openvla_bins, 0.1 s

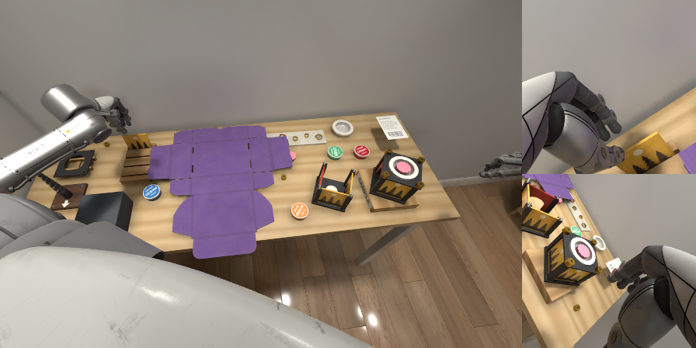R 557 40 534, 16 37 91, -53 -75 40, 104, tips 9 -10 133, 25 112 135, 7 113 135, -11 113 131. L -453 -159 801, -1 48 88, 12 87 -48, 15, tips 16 -35 135, 26 -66 136, 7 -66 136, -10 -43 71. Base. Head 24 56. Camera 1512, 0 -56 -83

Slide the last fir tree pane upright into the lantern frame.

128 128 128 128 128 128 255 128 128 128 128 128 128 128 128 128 128 128 128 130 132 136 128 128 128 39 128 128 128 128 128 128 128 128 128 128 128 128 128 128 128 128 128
